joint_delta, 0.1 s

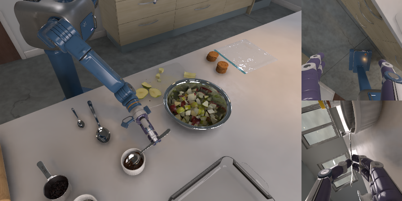R joints 129 35 80 -153 -42 -21, 728 -618 76, 71 -67 -23, 4 36 -93, 0, tips 0 -7 144, 12 6 146, -12 6 146. L joints 161 0 73 0 -88 90, 547 225 263, 0 0 -100, 0 -100 0, 126, tips 0 75 145, 12 -74 147, -12 -74 147. Torso joints 648. Camera 793 -1002 736, -14 65 -75, 97 23 1

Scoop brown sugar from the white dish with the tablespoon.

R529506503524519532500t500529481i500475485m500475485
